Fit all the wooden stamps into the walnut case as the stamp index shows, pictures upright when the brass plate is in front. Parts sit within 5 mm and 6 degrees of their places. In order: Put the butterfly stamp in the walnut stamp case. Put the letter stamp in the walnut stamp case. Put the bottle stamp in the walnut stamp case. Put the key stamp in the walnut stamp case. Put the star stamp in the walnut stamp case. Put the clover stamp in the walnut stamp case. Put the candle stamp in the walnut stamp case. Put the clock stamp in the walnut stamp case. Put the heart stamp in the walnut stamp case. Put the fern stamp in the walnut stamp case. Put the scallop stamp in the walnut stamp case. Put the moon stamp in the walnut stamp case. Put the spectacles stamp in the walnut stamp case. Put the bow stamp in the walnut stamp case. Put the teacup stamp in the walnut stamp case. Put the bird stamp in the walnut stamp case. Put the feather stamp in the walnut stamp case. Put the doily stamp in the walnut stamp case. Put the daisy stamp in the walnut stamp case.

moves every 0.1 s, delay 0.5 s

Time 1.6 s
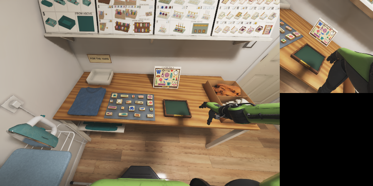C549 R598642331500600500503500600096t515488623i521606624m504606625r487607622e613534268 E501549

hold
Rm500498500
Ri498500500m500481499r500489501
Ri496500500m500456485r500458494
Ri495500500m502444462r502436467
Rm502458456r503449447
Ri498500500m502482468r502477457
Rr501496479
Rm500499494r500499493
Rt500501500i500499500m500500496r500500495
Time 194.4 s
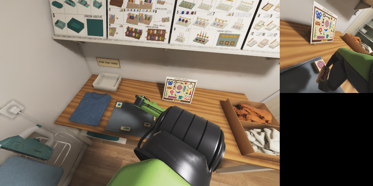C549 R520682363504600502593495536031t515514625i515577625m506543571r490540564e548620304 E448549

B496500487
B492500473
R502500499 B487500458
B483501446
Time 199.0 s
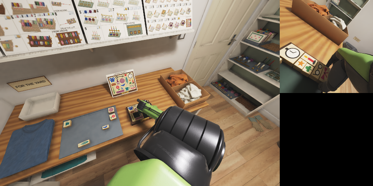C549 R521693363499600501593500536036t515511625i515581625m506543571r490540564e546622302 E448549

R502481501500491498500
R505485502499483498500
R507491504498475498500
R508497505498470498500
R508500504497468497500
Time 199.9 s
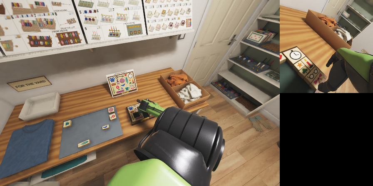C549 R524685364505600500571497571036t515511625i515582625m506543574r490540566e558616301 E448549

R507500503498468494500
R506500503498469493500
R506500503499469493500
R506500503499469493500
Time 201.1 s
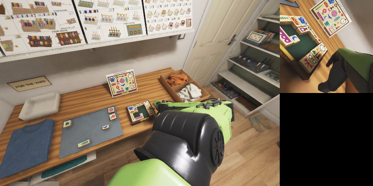C549 R534685369527595517439503579036t515511625i515582625m506543574r490540566e579589308 E448549

R501499500
hold
R500500500
hold
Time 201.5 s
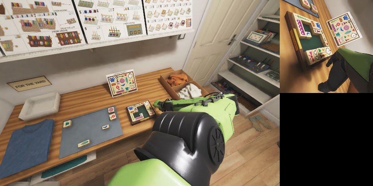C549 R536685370525594525421505560036t515511625i515582625m506543574r490540566e581584311 E448549

B502500505
B506500514
B510500524
R497500501 B514500533
B518501543
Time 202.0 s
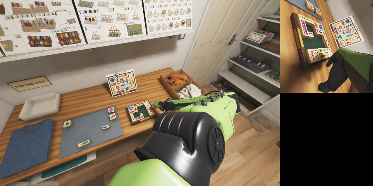C549 R536685370524594525419505559036t515511625i515582625m506543574r490540566e581584312 E448549

B521501552
B524501558
B527502563
R498500500500499500500 B529502570
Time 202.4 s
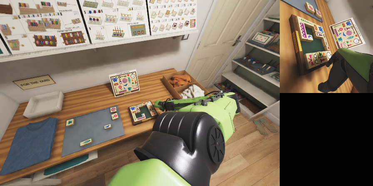C549 R536685370524594525419505559036t515511625i515582625m506543574r490540566e580584312 E448549

B531502574
B532502577
B534503580
B534503581
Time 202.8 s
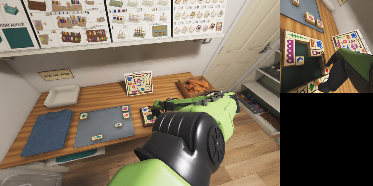C549 R535685370524594525419505559036t515511625i515582625m506543574r490540566e580584312 E448549

B534503580
B533503578
R500499499 B532503575
B530502571
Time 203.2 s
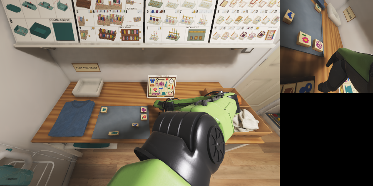C549 R535685370524594525419505558036t515511625i515582625m506543574r490540566e580584311 E448549

B528502566
B526502561
B523502555
B520501546
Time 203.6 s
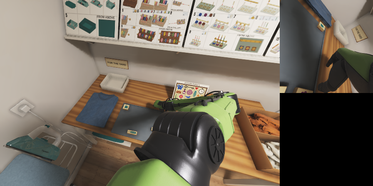C549 R535685370524594525419505558036t515511625i515582625m506543574r490540566e577584314 E448549

B516501537
B512501529
R502500499 B508501521
R502500499500501500500 B504501511
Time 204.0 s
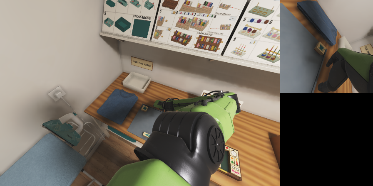C549 R535685370524594525419505558036t515511625i515582625m506543574r490540566e578584314 E448549

hold
hold
R502507500501500501500t500499500i500501500 B500500500
R502515500502500501500
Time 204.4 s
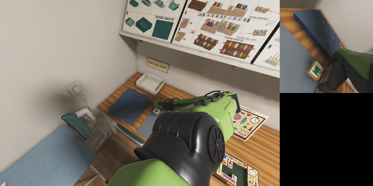C549 R536685370524594525419505558036t515511625i515582625m506543574r490540566e581584311 E448549

R501520500503500501500
R500520500503500502500
R500517500
R500513500502500501500
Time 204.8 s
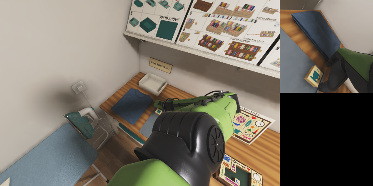C549 R536685370524594525419505559036t515511625i515582625m506543574r490540566e580585310 E448549

R499508500
hold
hold
hold
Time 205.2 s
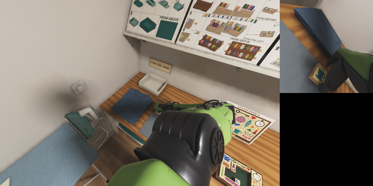C549 R537694370522593529419501559037t515510625i515583625m506543574r490540566e578596303 E448549

Rt500503500i500495500
hold
Ri500495500
Rt500503500i500495500
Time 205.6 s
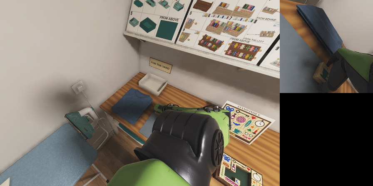C549 R536696370522593530419500559037t515510625i515583625m506543574r490540566e577598302 E448549

Rt500503500i500495500
Rt500499500i500499500
Rt500501500i500498500m500500499r500500499
Rm500500498
R500495500t501503499r500500498
R500485500498500499500
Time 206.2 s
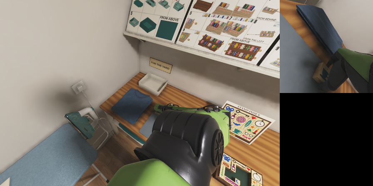C549 R536696370522593530419500559032t515513625i515576626m506543574r490540566e577598302 E448549

R501476499497501498500t500503499i501497499m500500499
R502469499495504497500
R504472496494511497500
R508482491495521498500
R513491487497529499500
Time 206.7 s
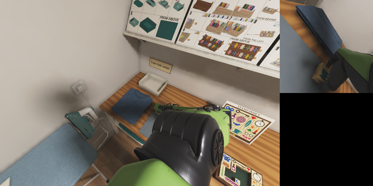C549 R537692370523593528419502559031t516513624i515577626m506543572r490540564e578595304 E448549

R516496485500532500500
R516499484502532500500
R516500484504532499500
R516500485505532498500
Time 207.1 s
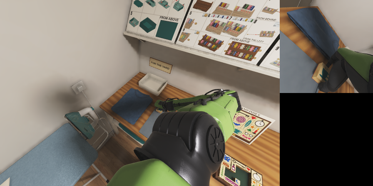C549 R539683368530594517431509572031t515513624i515576625m506543572r490540564e581580314 E448549

R516500485506532498500
R514500486506529498500
R513500487505526497500
R511500489505522497500
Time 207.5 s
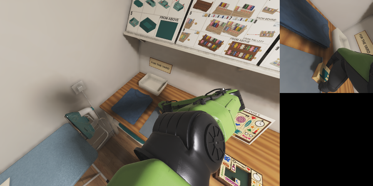C549 R547682360535594502478506597031t515513624i515576625m506543572r490540564e582582310 E448549

R509499491504518498500
R506499495503512499500
R503500498501506499500
hold
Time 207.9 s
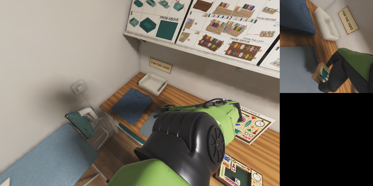C549 R552682355537593495516499599031t515513624i515576625m506543572r490540564e582591303 E448549

hold
B500500499
B500500492
B500500478
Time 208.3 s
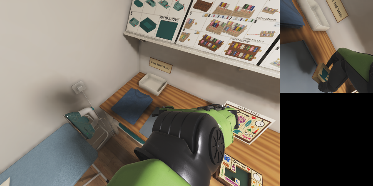C549 R555682352537592492535494594031t515513624i515576625m506543572r490540564e580595301 E448549

R501500499 B500500461
B500500448
B500500438
R501499499 B500500431
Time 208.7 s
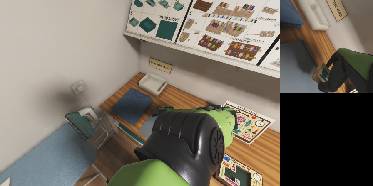C549 R555682352538592492535494594031t515513624i515576625m506543572r490540564e580595301 E448549

B500500429
B500500431
B500500437
B500500446
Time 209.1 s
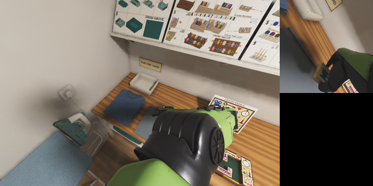C549 R555682352538592492535494594031t515513624i515576625m506543572r490540564e580595300 E448549

B500500459
R499499500500500500500 B500500473
R498499501
B496500500
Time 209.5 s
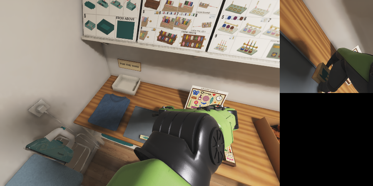C549 R555682352538592492535494594031t515513624i515576625m506543572r490540564e580595301 E448549

B487500505
R500500499 B477500506
B467500509
B459500511
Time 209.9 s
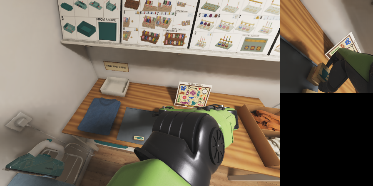C549 R555682352537592492534494594031t515513624i515576625m506543572r490540564e580595301 E448549

B451499513
B445499514
B440499513
B436499513
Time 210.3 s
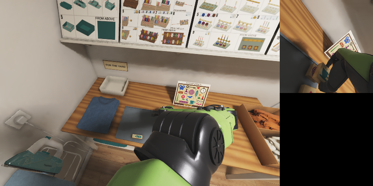C549 R555682352538592492535494594031t515513624i515576625m506543572r490540564e581595300 E448549

B432499515
B431499515
B431499515
B433499514
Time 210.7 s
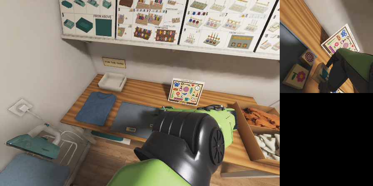C549 R555682352538592492535494594031t515513624i515576625m506543572r490540564e581595300 E448549

B436499514
B440499513
B445499512
B451499510
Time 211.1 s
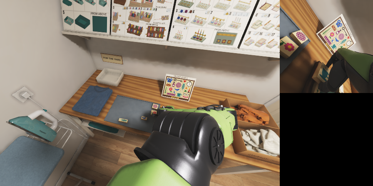C549 R555682352538592492535494594031t515513624i515576625m506543572r490540564e580595301 E448549

B459500508
B467500506
B477500505
B486500504
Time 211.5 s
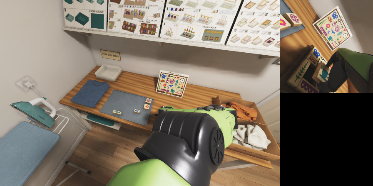C549 R555682352537592492535494594031t515513624i515576625m506543572r490540564e578595302 E448549

hold
hold
hold
hold
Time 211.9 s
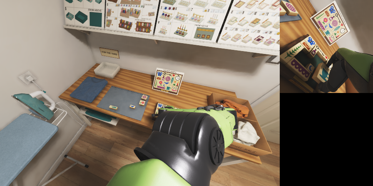C548 R555682352537592492535494594031t515513624i515576625m506543572r490540564e579595301 E448549

hold
hold
hold
hold
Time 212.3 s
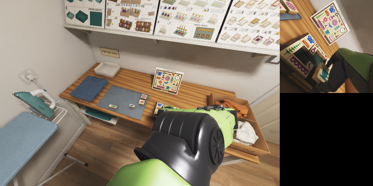C549 R555682352538592492535494594031t515513624i515576625m506543572r490540564e581595300 E448549

R501503500500500502500
R502506500500500503500
R502508500500500503500
R501508500
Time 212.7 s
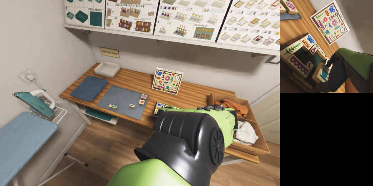C549 R555682352538592492535494594031t515513624i515576625m506543572r490540564e580595301 E448549

R500505500500500502500
R499502500500500501500
hold
hold
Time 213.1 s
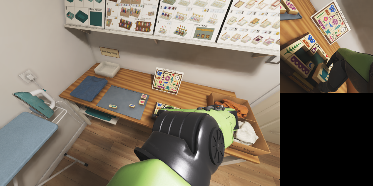C549 R556684352535593492535495594031t515513624i515576625m506543572r490540564e580595300 E448549

R501501499
R501503499499500500500
R501506500
R500508501499500501500
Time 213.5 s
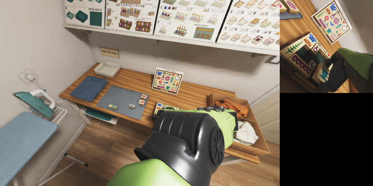C549 R555686352533594492535496594031t515513624i515576625m506543572r490540564e580596299 E448549

R500509502499500501500
R500508502
R500507501499500500500
R500506500
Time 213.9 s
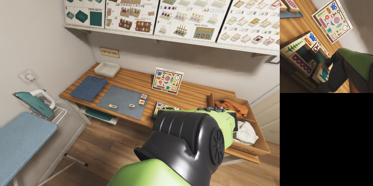C549 R556687352533594491535497594031t515513624i515576625m506543572r490540564e580597299 E448549

R500506499499500501500
R500505499
hold
hold
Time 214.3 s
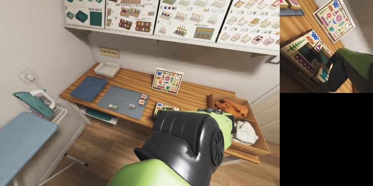C549 R556691353532594489535499594031t515513624i515576625m506543572r490540564e578600297 E448549

hold
Rt501501500i500499500
Rt499500500i500499500
Rt500498500i500502500
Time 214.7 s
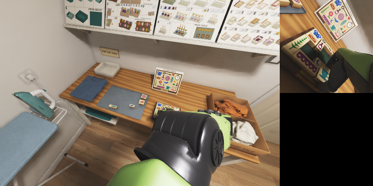C549 R556693352531594488535500594031t515513624i515576625m506543572r490540564e577601297 E448549

Rt500497500i500503500
hold
Rt500499500i500503500m500500501
Rt500501500r500500501
Ri500502500m500500502r500500502
R499495500
